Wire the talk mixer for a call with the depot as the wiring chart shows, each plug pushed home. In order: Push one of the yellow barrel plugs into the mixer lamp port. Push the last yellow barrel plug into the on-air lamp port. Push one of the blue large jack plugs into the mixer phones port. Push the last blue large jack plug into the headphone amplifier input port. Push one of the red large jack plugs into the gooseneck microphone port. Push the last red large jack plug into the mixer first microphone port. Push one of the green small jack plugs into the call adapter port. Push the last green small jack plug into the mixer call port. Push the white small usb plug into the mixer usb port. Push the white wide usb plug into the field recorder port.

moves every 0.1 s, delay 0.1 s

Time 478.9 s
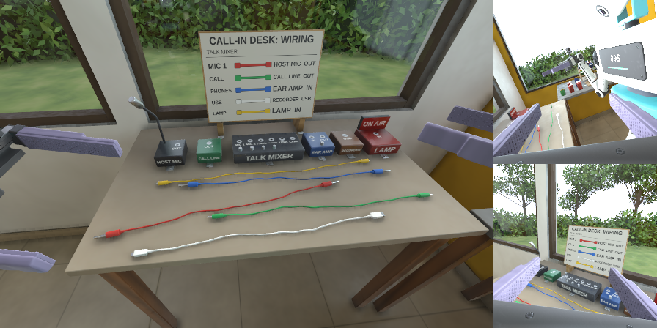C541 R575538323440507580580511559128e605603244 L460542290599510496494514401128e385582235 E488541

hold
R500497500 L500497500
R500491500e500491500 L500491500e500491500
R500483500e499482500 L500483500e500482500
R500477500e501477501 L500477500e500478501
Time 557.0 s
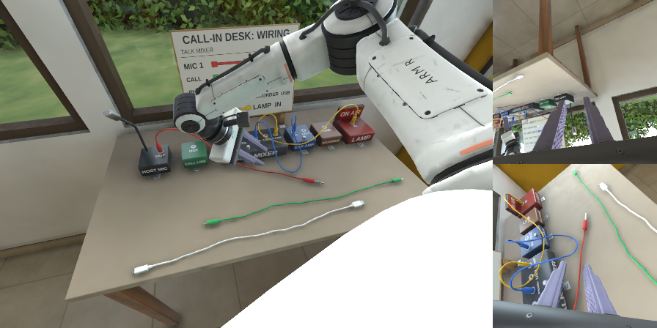C546 R517605363560575528478550416032e542520337 L381585260512557581401500515033e407559141 E467546

R545505502476503491500
R544509501476503494500
R543514501477503497500
R539521500480502499500e516514502
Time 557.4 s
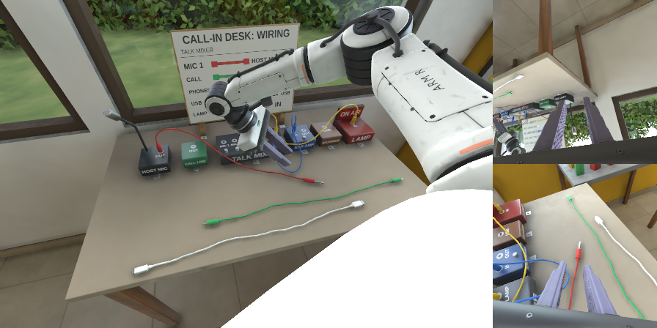C546 R536608363569572498478519404032e551525339 L381585260512557581401500515033e407559140 E467546

R532528498485502500500
R523527497491501501500
R514521498
R506512499
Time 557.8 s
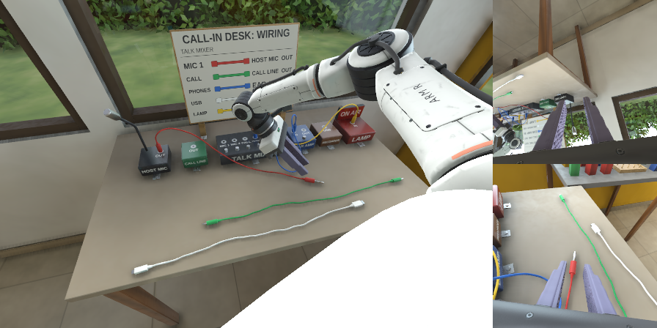C546 R549619363569571482476499403032e557532340 L381585260512557581401500515033e407559140 E467546

R502505499
hold
hold
hold
R502506500500500500491
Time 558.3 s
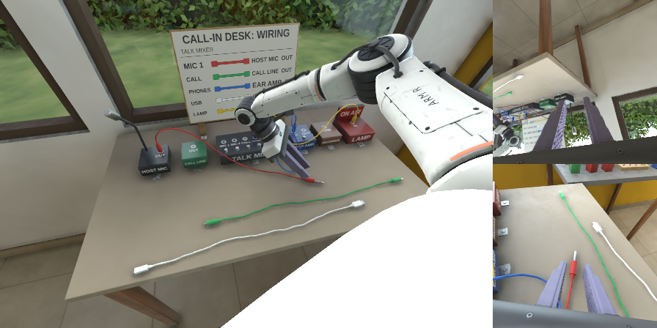C546 R550621362569571483476500403032e558533340 L381585260512557581401500515033e407559141 E467546

R506512500
R508516500
R508516499
R507513499501500500500
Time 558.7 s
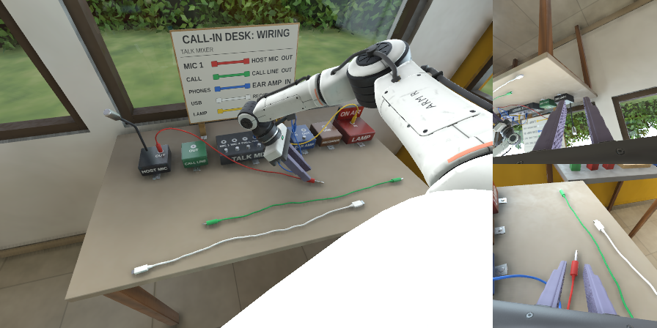C546 R552625362569571482476499403031e559536340 L381585260512557581401500515033e407559141 E467546

R505509499
R503505499
R502503500
R501502500
